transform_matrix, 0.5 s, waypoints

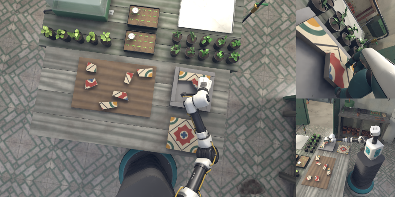R 478 -653 879, -11 -27 -96, 80 -60 7, 34, tips 16 13 124, 15 79 125, 6 45 63, -10 43 56, -22 42 51. Base. Camera 461 -257 2042, 9 -5 -99, -48 -88 0
matrix: 0.590 0.799 -0.114 0.478 0.757 -0.597 -0.267 -0.653 -0.281 0.072 -0.957 0.879; gripper: 0.034; thumb: 0.016 0.013 0.124; index: 0.015 0.079 0.125; middle: 0.006 0.045 0.063; ring: -0.010 0.043 0.056; little: -0.022 0.042 0.051
base: 0.000 0.000 0.000

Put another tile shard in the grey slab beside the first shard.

matrix: 0.629 0.778 0.012 0.475 0.726 -0.581 -0.368 -0.651 -0.279 0.240 -0.930 0.874; gripper: 0.035; thumb: 0.016 0.011 0.124; index: 0.015 0.081 0.125; little: -0.021 0.042 0.051
